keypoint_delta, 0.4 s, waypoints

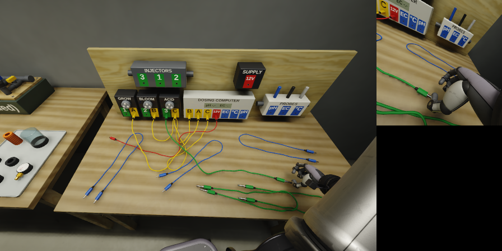R 389 551 236, -34 93 15, 40 0 92, 14, tips 14 21 91, 14 58 92, 6 36 62, -9 34 55. Base. Head -12 48. Camera 603, 0 74 67, 100 0 0

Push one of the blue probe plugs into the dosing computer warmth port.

R502498499499501495502501503t500500500i500501500m500500500r500501499 B500500500 E503499
